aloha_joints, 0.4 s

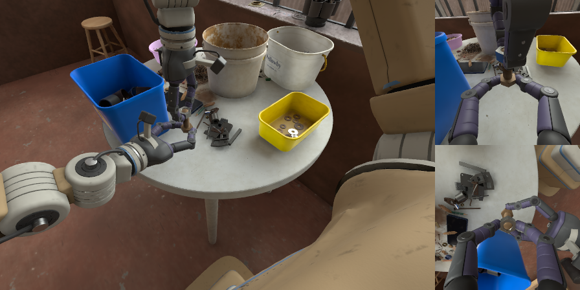R joints 142 23 -127 98 -65 39 40, 429 -228 152, 1 5 -100, -50 86 4, 21, tips 0 -19 145, 0 19 146. L joints 100 -5 -121 87 11 -18 -170, 428 -222 100, 28 -91 -31, -96 -29 -1, 20, tips 0 19 145, 0 -17 145. Torso joints 305. Camera 108 -52 449, 49 -43 -76, -65 -76 0
[1.741, -0.092, -2.115, 1.525, 0.188, -0.311, -2.959, 0.15, 0.000, 0.019, 0.145, 0.000, -0.017, 0.145, 2.471, 0.407, -2.208, 1.706, -1.139, 0.676, 0.705, 0.17, 0.000, -0.019, 0.145, 0.000, 0.019, 0.146, 0.305]

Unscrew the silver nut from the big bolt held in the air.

[1.741, -0.092, -2.116, 1.524, 0.189, -0.308, -2.960, 0.04, 0.000, -0.003, 0.135, 0.000, 0.013, 0.129, 2.480, 0.400, -2.220, 1.710, -1.127, 0.679, 0.556, 0.05, 0.000, -0.001, 0.138, 0.000, -0.005, 0.136, 0.305]
